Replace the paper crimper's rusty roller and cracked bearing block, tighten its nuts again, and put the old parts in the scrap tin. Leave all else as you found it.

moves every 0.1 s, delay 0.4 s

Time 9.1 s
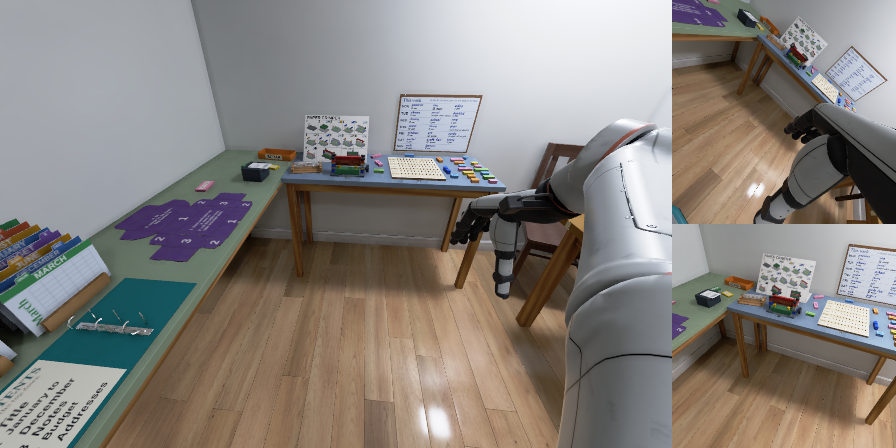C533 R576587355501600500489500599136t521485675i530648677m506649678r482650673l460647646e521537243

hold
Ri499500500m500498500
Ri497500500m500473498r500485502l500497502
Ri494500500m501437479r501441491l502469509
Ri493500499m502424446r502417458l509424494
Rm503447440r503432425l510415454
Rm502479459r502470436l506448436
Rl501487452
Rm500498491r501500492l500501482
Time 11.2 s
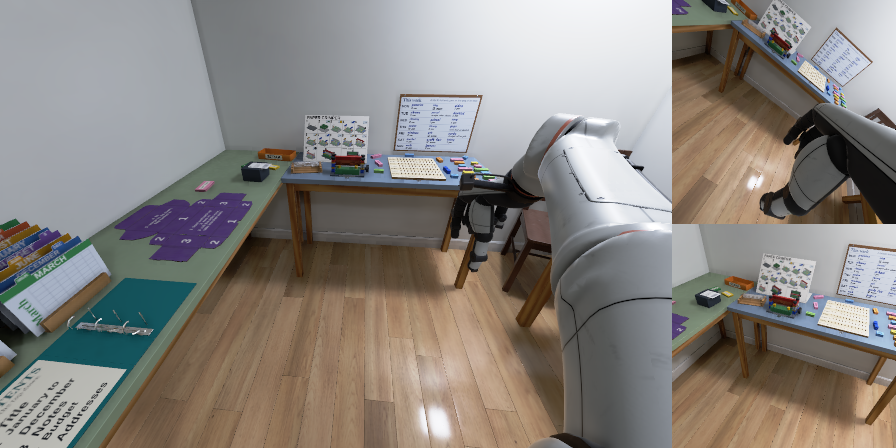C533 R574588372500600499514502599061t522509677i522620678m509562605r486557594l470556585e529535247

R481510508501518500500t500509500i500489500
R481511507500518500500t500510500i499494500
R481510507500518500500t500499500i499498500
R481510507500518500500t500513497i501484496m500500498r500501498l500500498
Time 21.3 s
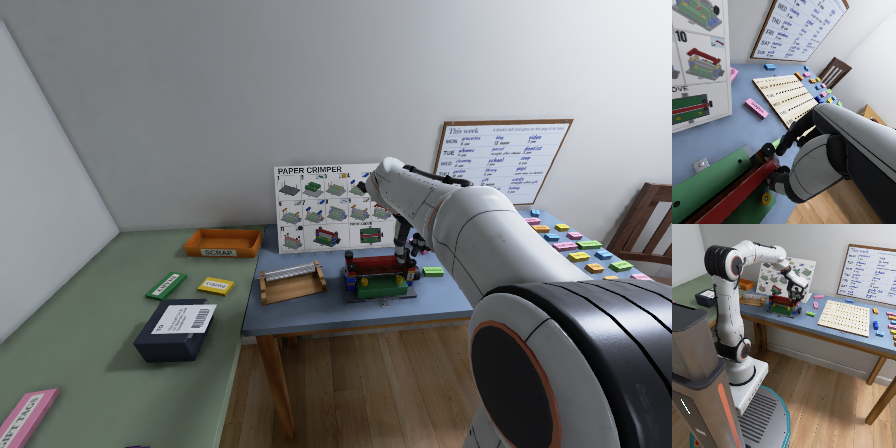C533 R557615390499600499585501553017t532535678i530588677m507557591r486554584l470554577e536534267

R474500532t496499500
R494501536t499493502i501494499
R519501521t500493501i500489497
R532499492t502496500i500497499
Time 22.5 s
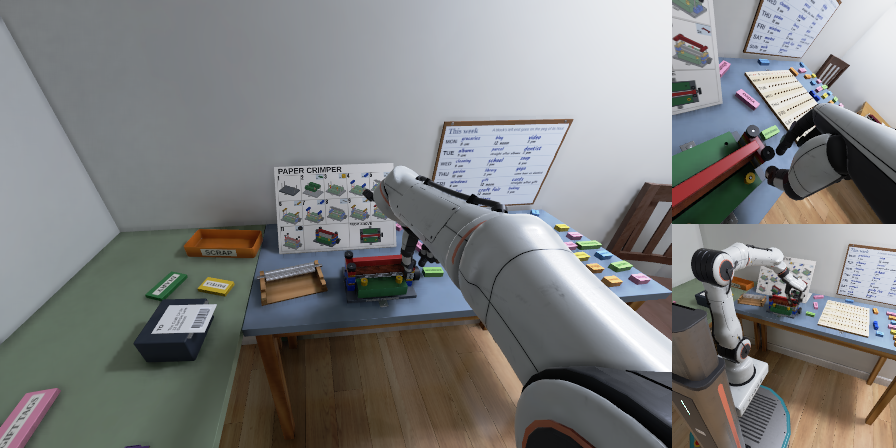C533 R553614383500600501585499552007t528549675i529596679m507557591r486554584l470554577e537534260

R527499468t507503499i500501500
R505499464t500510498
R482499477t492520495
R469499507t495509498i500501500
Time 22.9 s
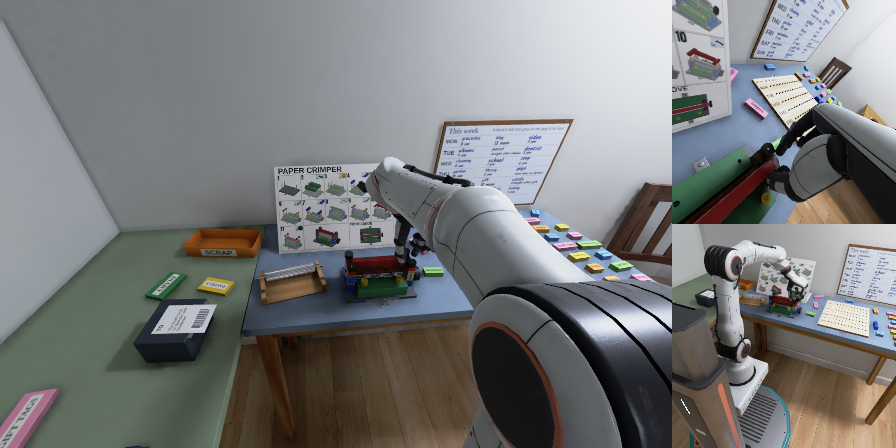C533 R557614390499600499585501553017t532535678i530588678m507557591r486554584l470554577e536534267

R473500531t497499500
R494501537t501493502i501495499
R518501522i500489498
R530499491t502496501i500497499
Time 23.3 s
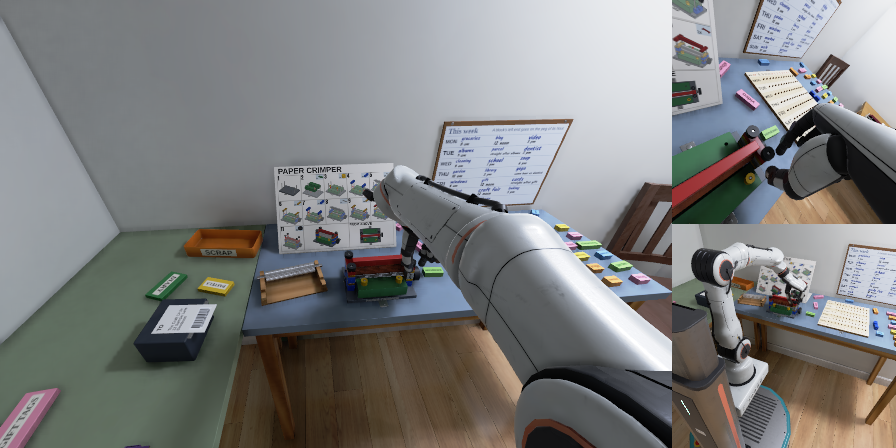C533 R553614383500600501585499552007t528548675i529596679m507557591r486554584l470554577e537534260

R527499468t507504500i500501500
R505499464t501510499
R482500476t492520497
R469500506t495509498
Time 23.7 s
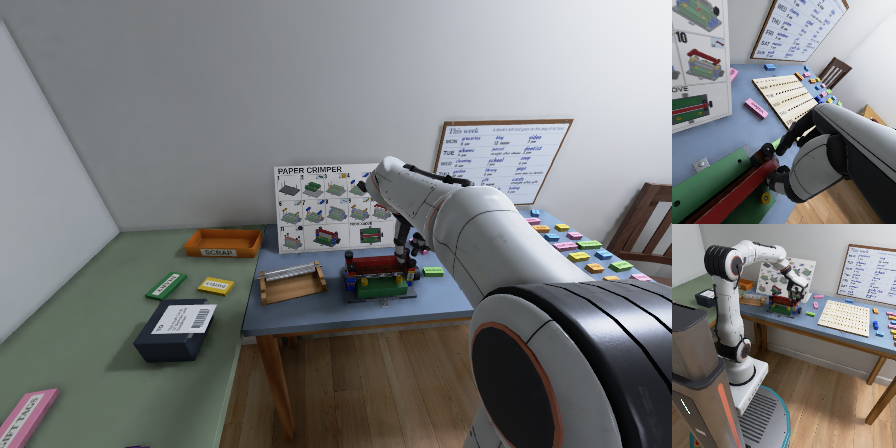C533 R557614390499600499585501553016t532535678i530588677m507557591r486554584l470554577e536534267

R474500532t497499500i500501501
R494501537t501493501i501495499
R518501522i500489498
R531499492t502496500i500497499
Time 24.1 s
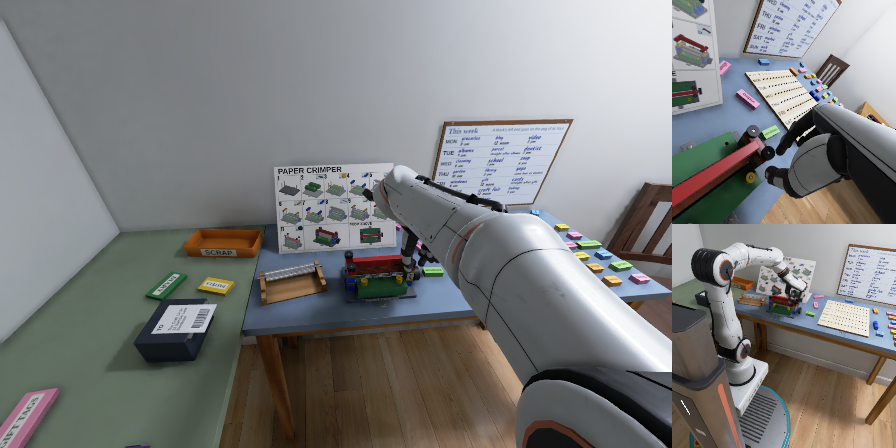C533 R552614385500600501585499552008t528548676i529598679m507557591r486554584l470554577e537534259

R527499468t507503499i500501500
R505499463t501510499
R484499475t492521497i500502501
R483500501t494510498
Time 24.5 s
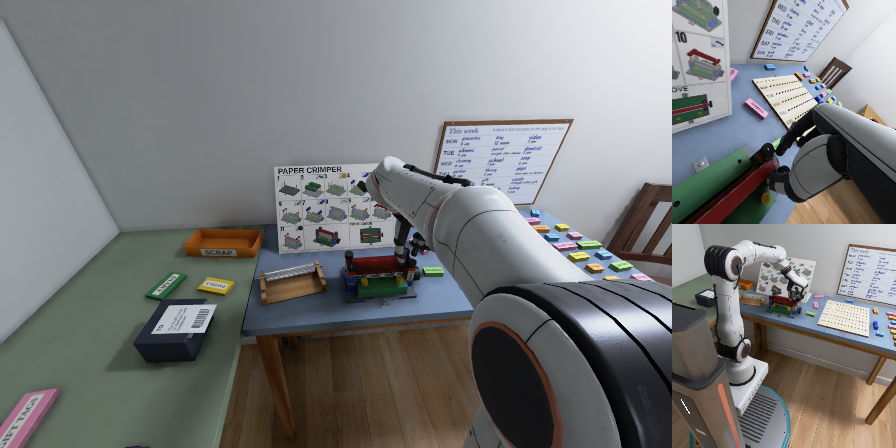C533 R557614390499600499585501553017t532534678i530588677m507557591r486554584l470554577e536534267

R494500521t497499500i500501500
R500500519t501493502
R500500506t502492502
Rt503493501
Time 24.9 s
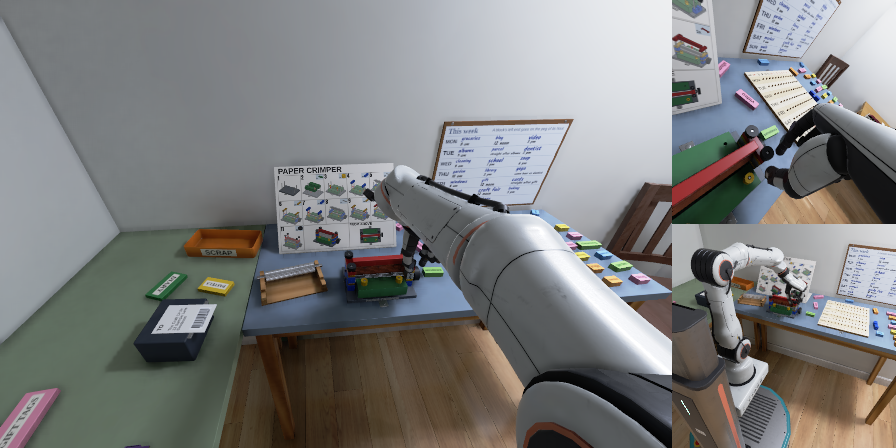C533 R555614382500600501585500552004t528548676i530591678m507557591r486554584l470554577e537534258

Rt502496500
R500500502t500500499
R501500514t499503499
R504500522
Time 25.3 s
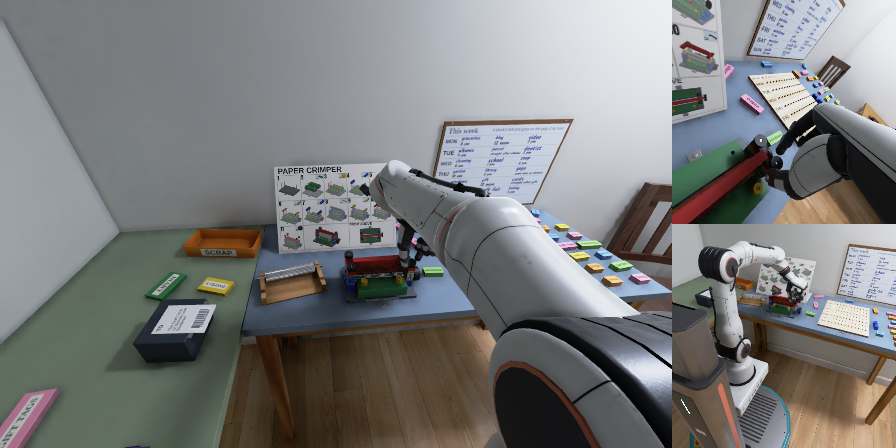C533 R555614387500600500585500552015t530538678i530592678m507557591r486554584l470554577e536534263

R514500499
R521499470t501505500
R505499463t496512499
R483499475t487522497
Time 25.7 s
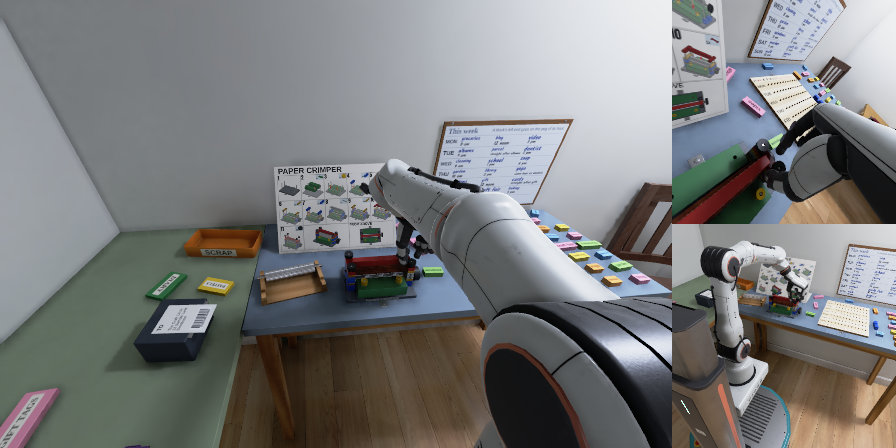C533 R555614392500600500585501553016t528537677i530592678m507557591r486554584l470554577e536534269

R469499506t495509498
R474500531t501497500
R495501535t504492501i500493499
R519501521t503493501i500489498
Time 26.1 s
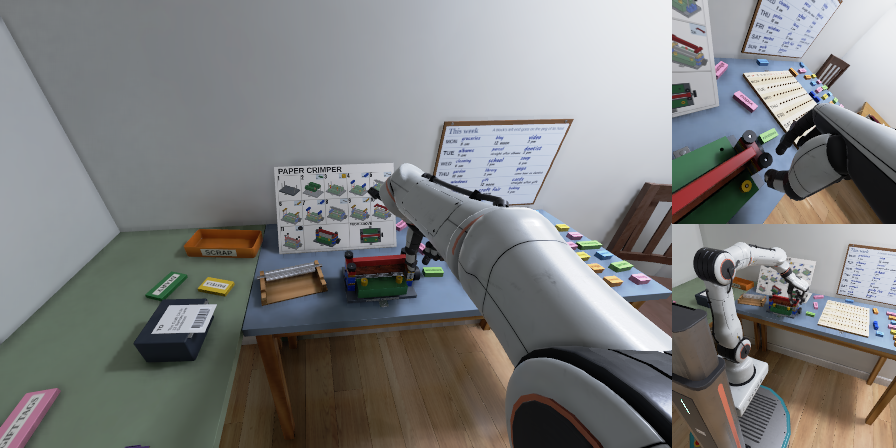C533 R556614381499600501585500553007t527546677i530592678m507557591r486554584l470554577e537534257

R531499492t503496501i500497500
R527499468t508502500i500501501
R505499463t502509499i500504501
R483499475t492520496
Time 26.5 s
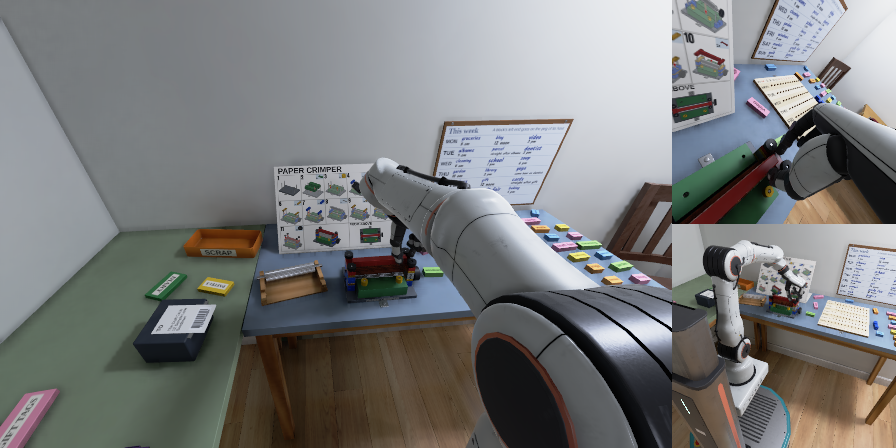C533 R554614392500600499585500552014t525537677i530589678m507557591r486554584l470554577e536534269

R470500506t493511498
R473500532t496500500
R494501536t500493501i501495498
R519501521t501493501i500490497
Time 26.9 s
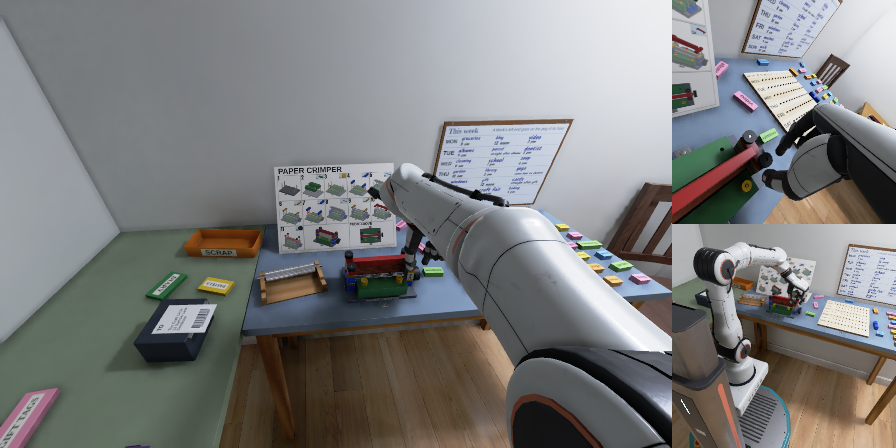C533 R554614381499600501585500552007t530546676i530592678m507557591r486554584l470554577e537534257

R531499491t503496500i500498499
R527499468t507502500i500501501
R505499464t500509499i500503501
R483499476t491520497
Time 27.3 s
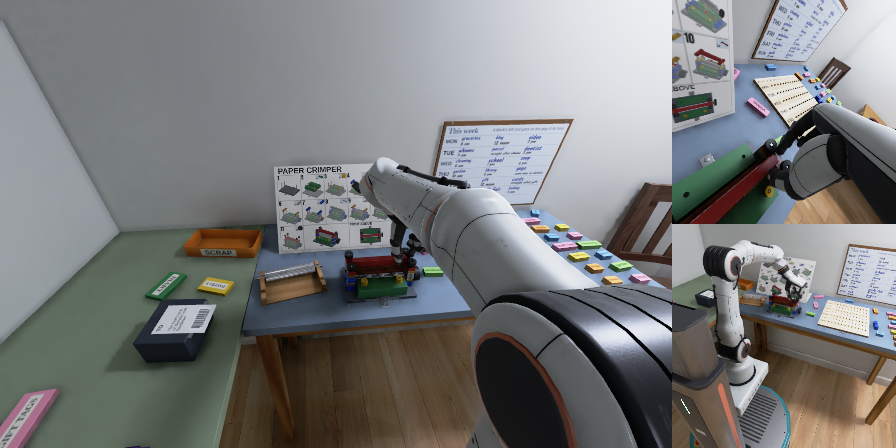C533 R556614392500600499585501553015t527536677i530588677m507557591r486554584l470554577e536534269

R470500507t494510498
R472500531t497499500
R494501536t501493501i501495499
R519501522i500489498
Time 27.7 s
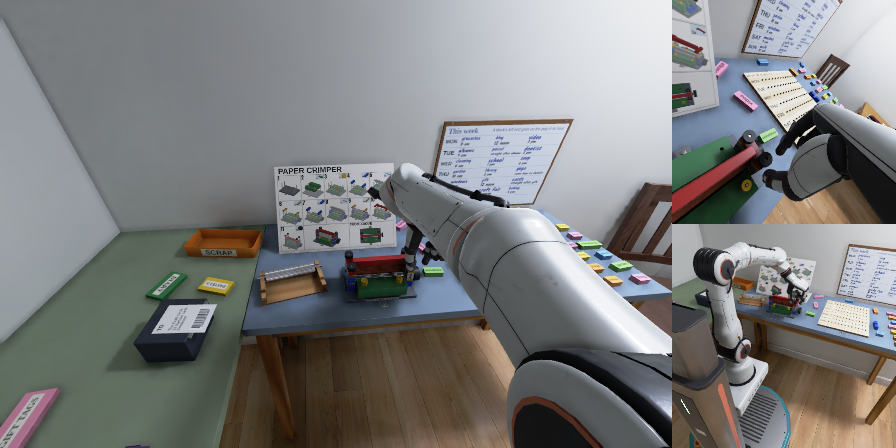C533 R556614381499600501585500553009t531544677i530591678m507557591r486554584l470554577e537534257

R531499492t502497501i500497500
R527499468t507503500i500501500
R505499463t500510499
R483499475t491520496i500503500
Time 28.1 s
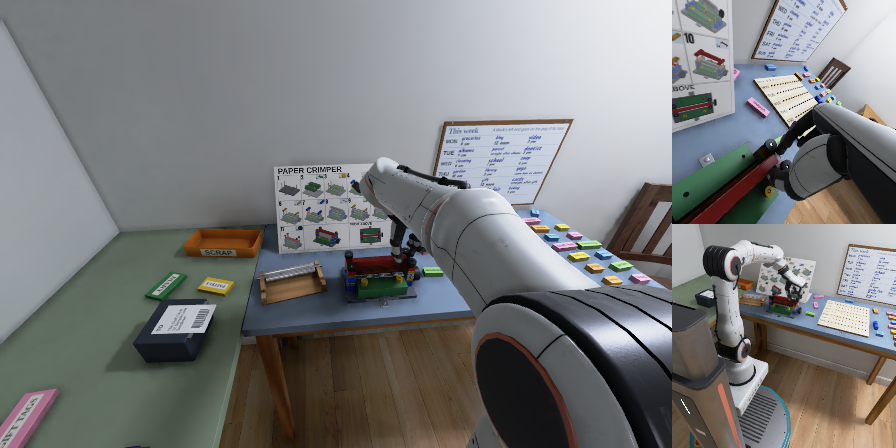C533 R554614392500600499585500552015t525537677i530590677m507557591r486554584l470554577e536534269

R470499507t494509498
R474500532t497499500
R494501537t500493502i500495500
R518501522t501494501i500488498
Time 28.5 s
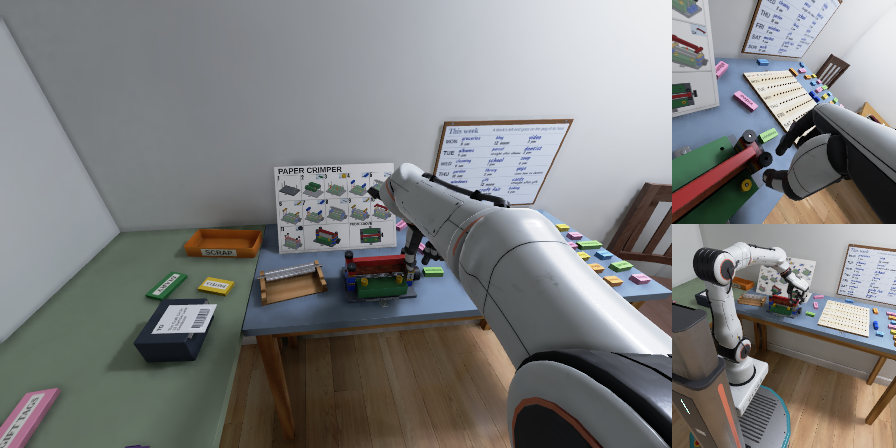C533 R556614381499600501585500553008t531544676i530591678m507557591r486554584l470554577e537534257

R531499491t502496501i500497500
R527500468t507502499i500501500
R505500463t501508498
R483499476t492519496i500502500
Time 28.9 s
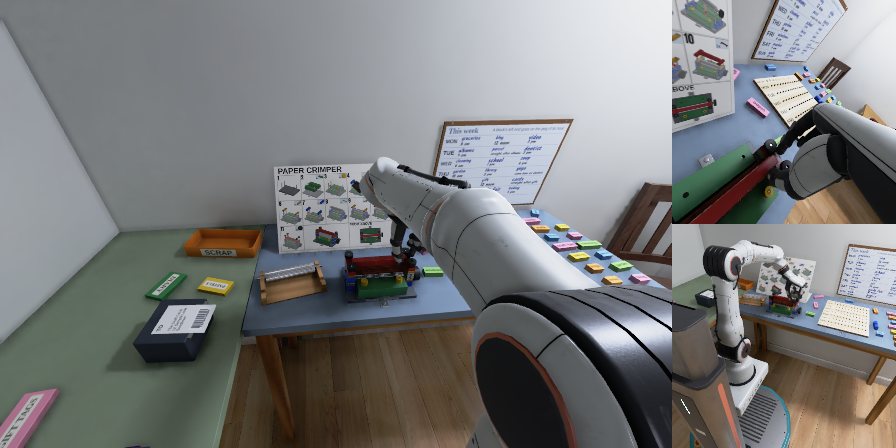C533 R554614392500600499585500552014t525538678i530590678m507557591r486554584l470554577e536534269

R470499507t494509498i500501500
R473500531t497499500
R494501536t500494502i501495499
R518501522i501489498
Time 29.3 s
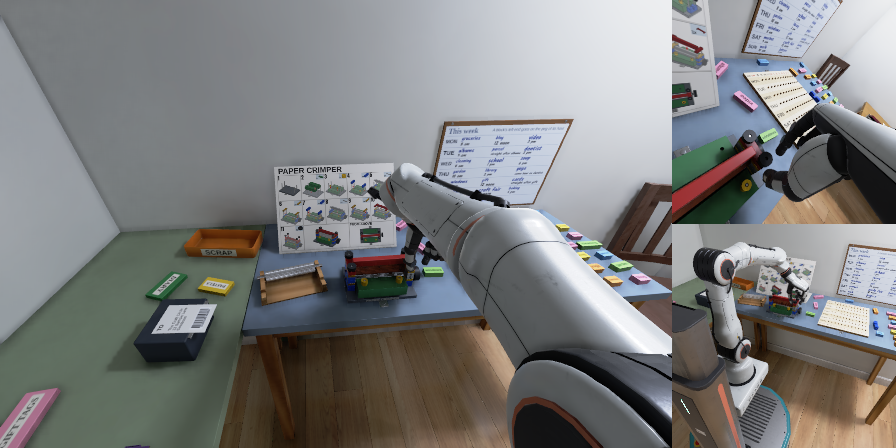C533 R556614381499600501585500553009t532543676i530590678m507557591r486554584l470554577e537534257

R530499492t501497501i500497499
R527500468t506503500i500501500
R505500464t499509499
R485499475t491520496i500503501
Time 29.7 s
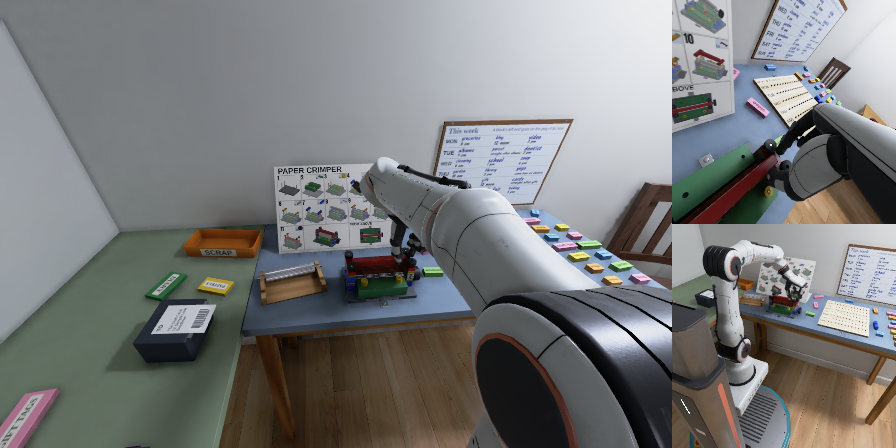C533 R554614392500600499585500552015t525537677i530590678m507557591r486554584l470554577e536534269

R483499501t495509498
R494500520t498499500
R500501518t501493501
R500500506t502493501
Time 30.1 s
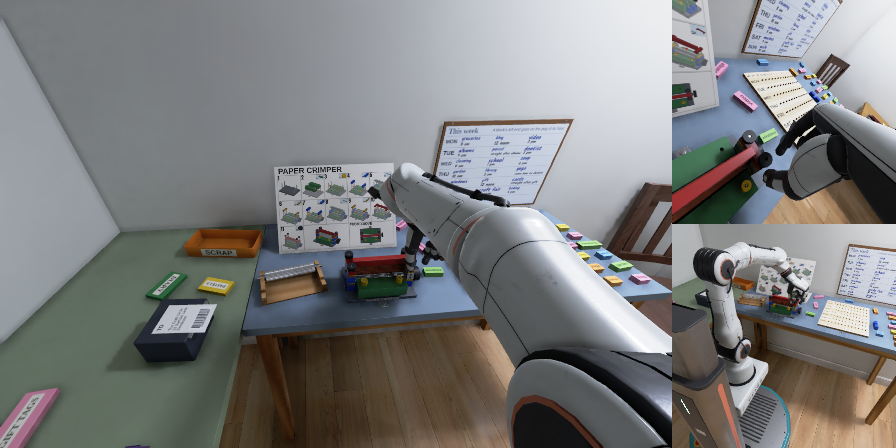C533 R556614381499600501585500553009t530544677i530591678m507557591r486554584l470554577e537534257

Rt503494501
Rt502496501
R501500502t500499500
R501500514t499502500
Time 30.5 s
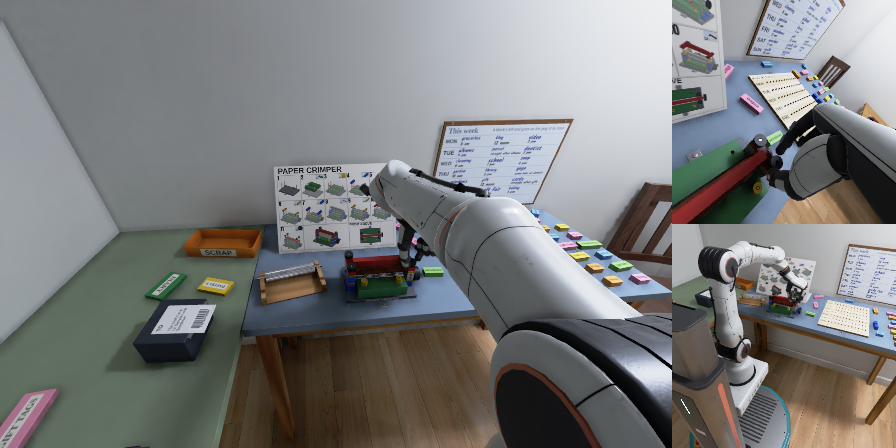C533 R555614387500600500585500553012t528541677i530592678m507557591r486554584l470554577e536534263

R504500521
R514500498
R521499470t500504499
R504499464t495512498
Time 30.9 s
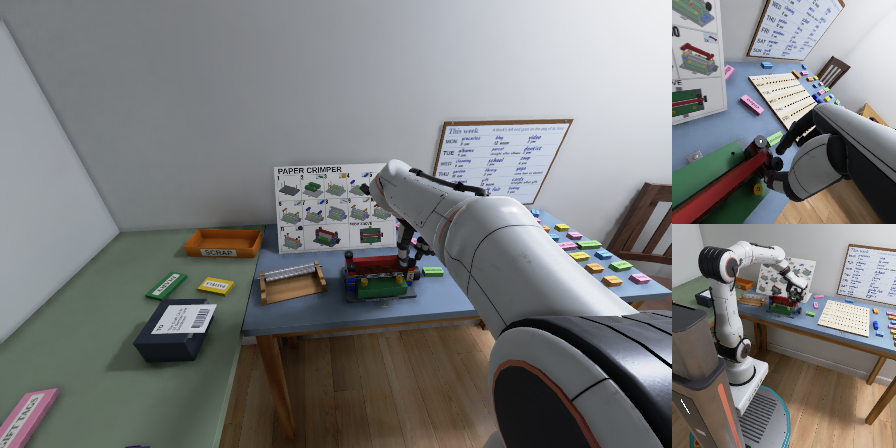C533 R555614390500600500585500553015t529538677i530592678m507557591r486554584l470554577e536534266

R483499476t488522495
R470500506t496508498
R473500531t501497501
R494501536t504492502i500493498
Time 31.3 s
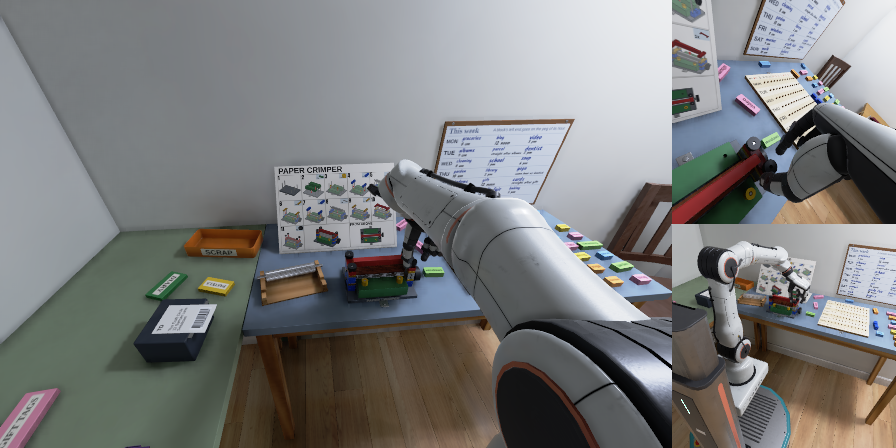C533 R557614382499600501585500552010t528543677i530592678m507557591r486554584l470554577e536534259

R519501522t503493501i500489497
R532499492t503496501i500497500
R528499467t507503500i500501501
R505500463t501509499i500504501
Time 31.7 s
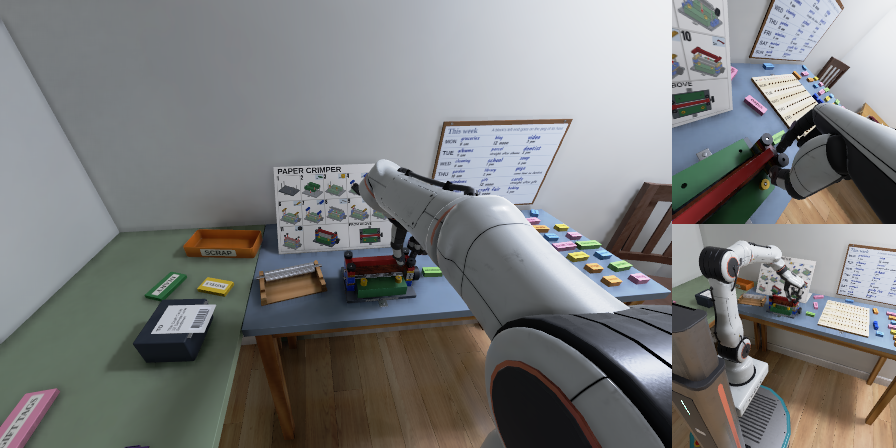C533 R551614391500600500585500552010t527544676i530592678m507557591r486554584l470554577e536534268

R482499476t491520496
R469499506t494509498
R474500532t497499500
R495501536t501493502i501494499
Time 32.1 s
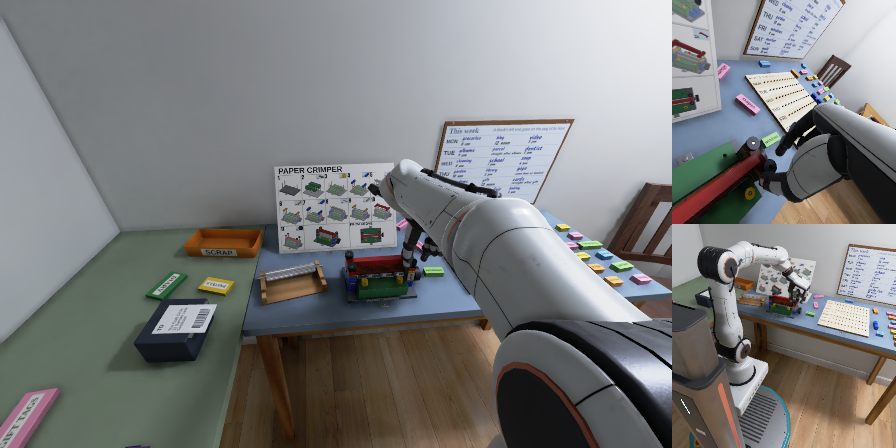C533 R559614383499600500585501552014t533538678i530590678m507557591r486554584l470554577e536534259

R518502522i500489498
R531499492t501497501i500497500
R527499468t506504499i500501500
R505499464t501510497
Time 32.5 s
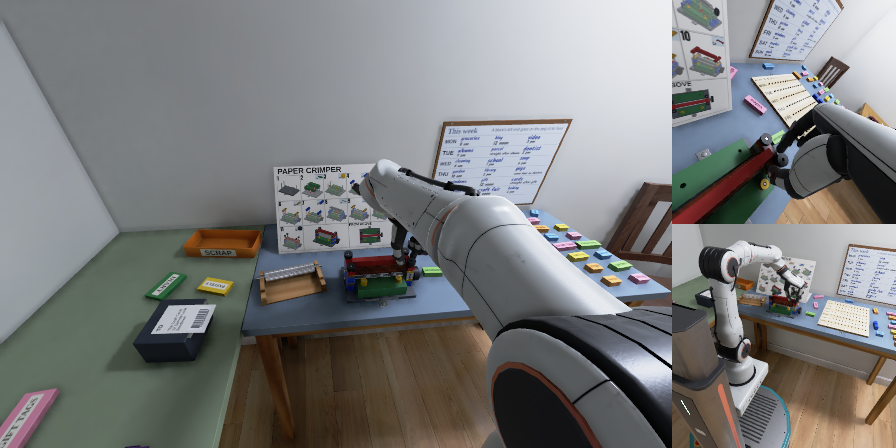C533 R551614391500600500585500552010t528543677i530592678m507557591r486554584l470554577e536534268

R482500477t497520494i500503500
R469500507t497506498
R473500532t497497501
R495502535t499493503i500494499
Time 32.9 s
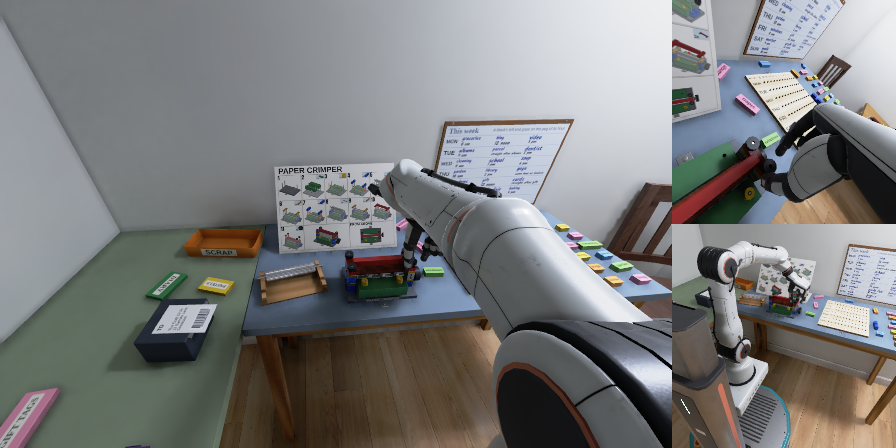C533 R559614383499600500585501553013t532540677i530590678m507557591r486554584l470554577e536534259

R519501521i500492499
R531499491t501498501i500498500
R527500468t506504500i500501500
R504500464t500509499
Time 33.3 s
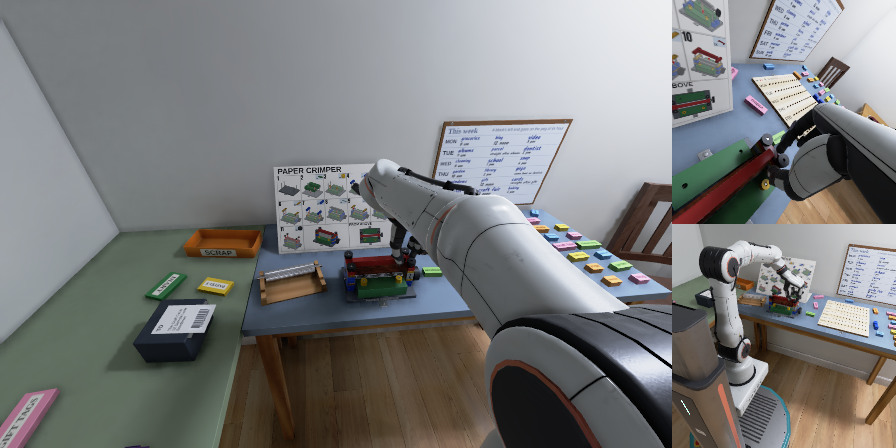C533 R551614391500600500585500552012t528542676i530592678m507557591r486554584l470554577e536534268

R483500476t495520496i500502500
R470499507t496507498
R473500532t498498500
R494502535t500493501i500495499
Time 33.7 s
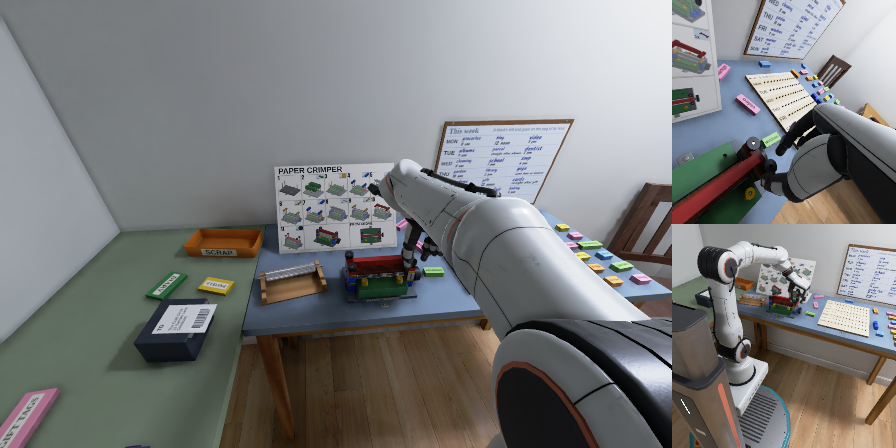C533 R559614383499600500585501553013t531539678i530590678m507557591r486554584l470554577e536534259

R517501521t501494501i500492499
R518499497t501497501i500498500
R506500480t506504500
R500499481t505504500i500502501
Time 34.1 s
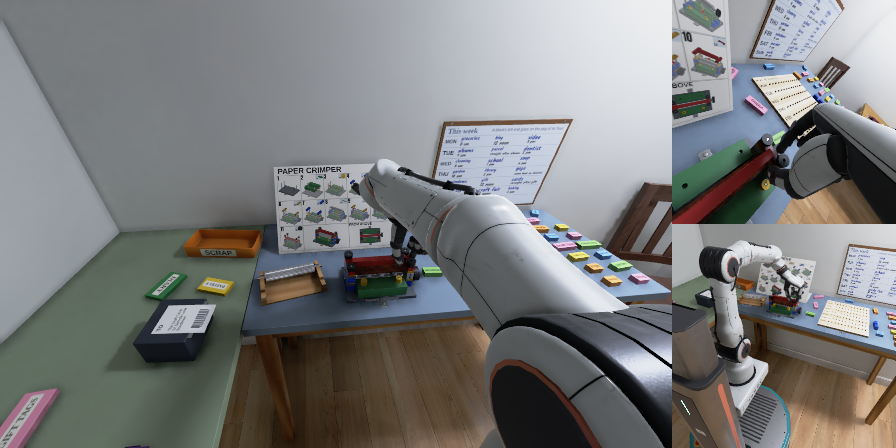C533 R551614391500600500585500552011t528542677i530592678m507557591r486554584l470554577e536534268

Rt502504499i500502500
R500500499t499501500
Rt498499500
Rt498498500
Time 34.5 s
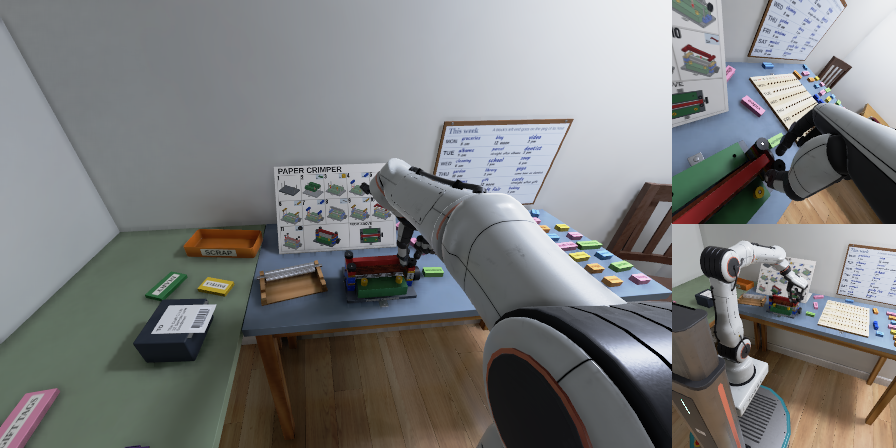C533 R555614387499600500585500553012t531541677i530590678m507557591r486554584l470554577e536534263

R500499500t491496499i494503500m501505515r500502507l500502507
R498499503i492504500
R497499505t494498500m501504511
R497500503r500501502l500500502
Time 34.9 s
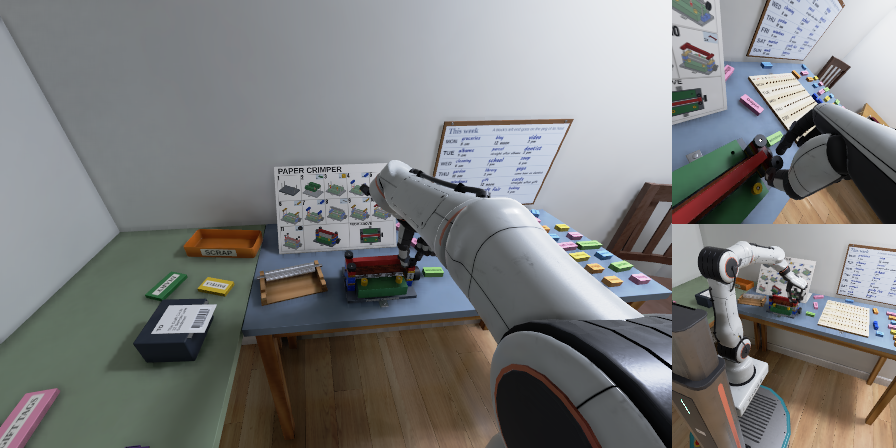C533 R555614387500600500585500553012t530541677i530591678m507557591r486554584l470554577e536534263

Ri499500500r500501502
hold
Rr499501502
hold
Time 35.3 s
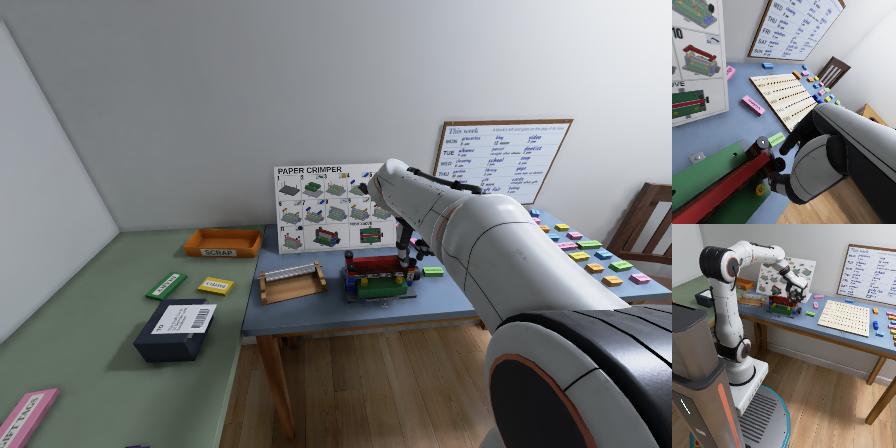C533 R554614388500600500585500552019t522538677i522596678m509562605r486556591l470555584e536534265

hold
Rt499506500i499496500
hold
Rt500505500i500496500
Rt500505500i500495500
Rt500505500i500495500
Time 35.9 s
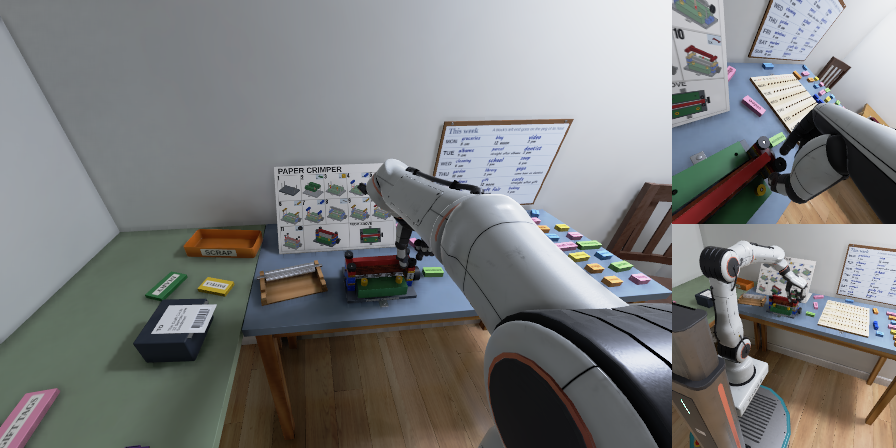C533 R554614388500600500585500553018t521539677i522595678m509562605r486557593l469555584e536534265

Rt500500499i500495500
R501499500t500499499i500495500
Rt500502500i500499500
Rt501508499i501496499m500500499r500500499
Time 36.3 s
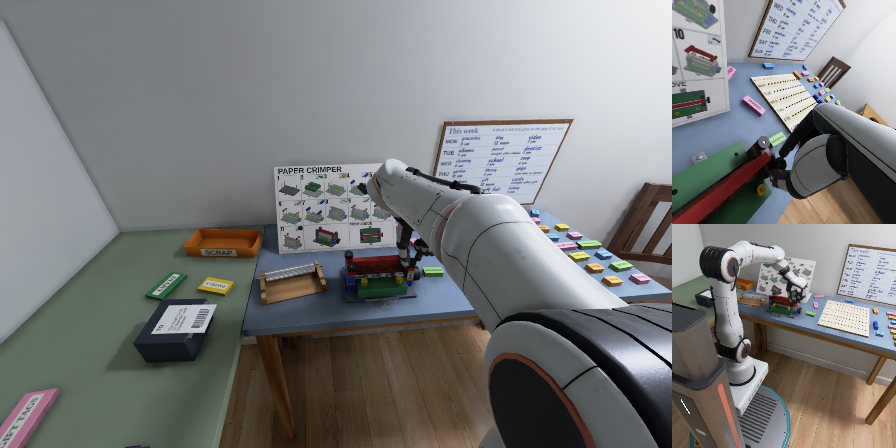C533 R554614388500600500585500553009t521545677i522589678m509562605r486557593l469555584e536534265

Rt501513497i501492497m500500496r500500496l501501497
Rt502515496i502489496m500499495l502501496
Rt501514496m500500495r500500496
R501499500500498499500m500500495r500500496l501501496
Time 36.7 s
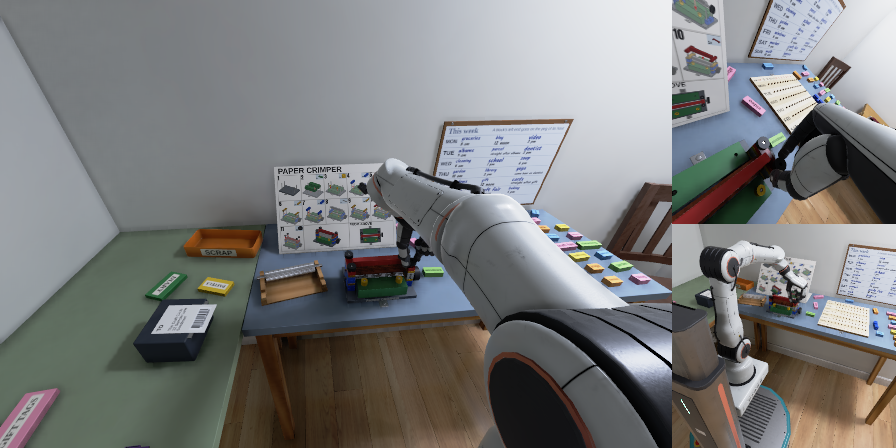C533 R554613388500600500585500553008t521545677i522587678m509562605r486557593l469555584e536534265

R500498500500492499500m500500496r500501496
R500497500500487500500i501490497m500500496r500501496l500501497
R501497500500484500500m500500496r500501496l500501497
R501498499501482500500
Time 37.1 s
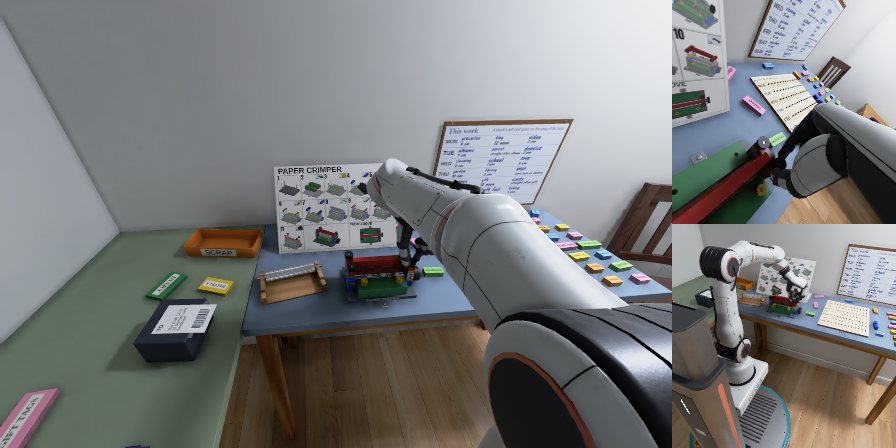C533 R554614388500600500584500555007t521546677i523586678m509562598r486557587l470557579e536534264

R501498499501482500500m500500496r500501496l500501497
R501498500500482500500
R501496500500482501500m500501496r500502498l500501498
R501495500501483501500
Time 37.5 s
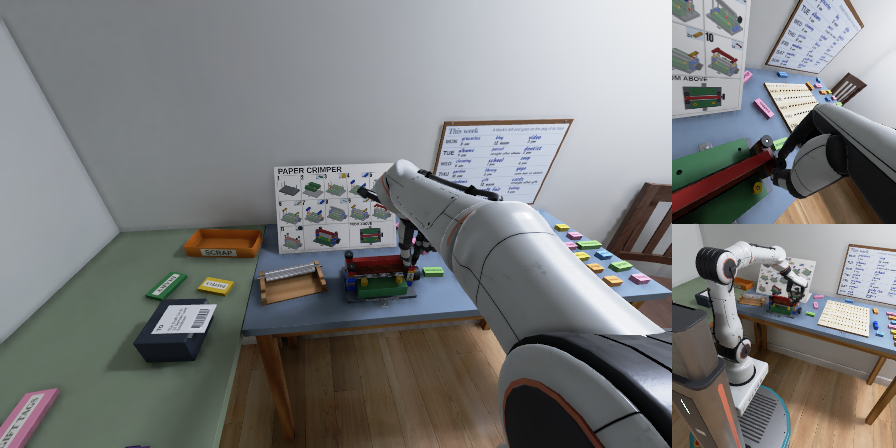C533 R553613388501600500570500572007t521546677i522586678m509562594r486558583l469558575e537534259

R501491500501490500500t502513497m500501498r499502499l500501499
R501488499501497500500
R502488496501504501500
R505489491501510501500
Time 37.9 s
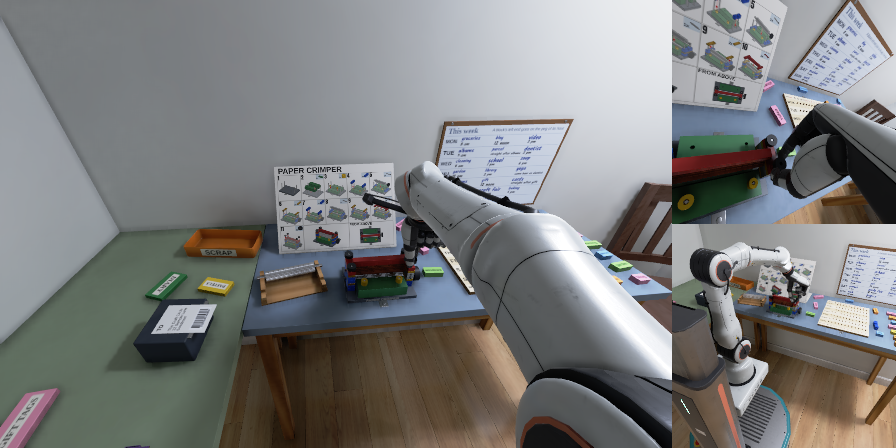C533 R554612388501600499548500588007t521546677i522586678m509563590r486559580l469559573e536534255

R508492486500514500500
R510496483499516500500
R510499482499517500500
R510501482500517499500
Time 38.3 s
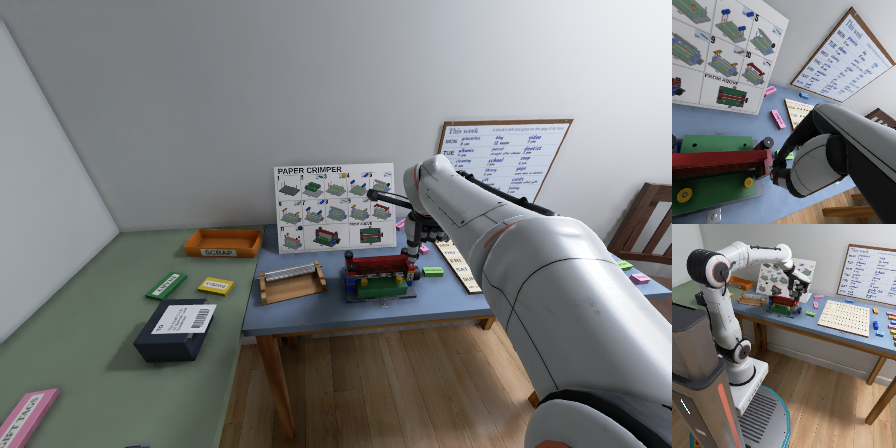C533 R555607387500600501552499586007t522547677i522587678m509564589r485560580l469560572e536534252

R510503482499518499500
R510505483499518500500
R508510486499517500500
R506515489499517499500
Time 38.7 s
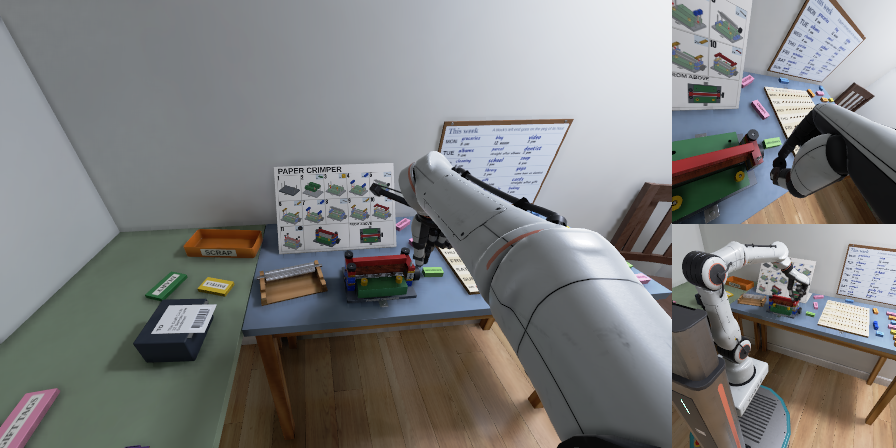C533 R559606379500600501571499570007t522547677i522587678m509564589r485560580l469560572e536535248

R504518494499517499500
R502521497498517500500
R501522499498517500500
R500522499499517500500
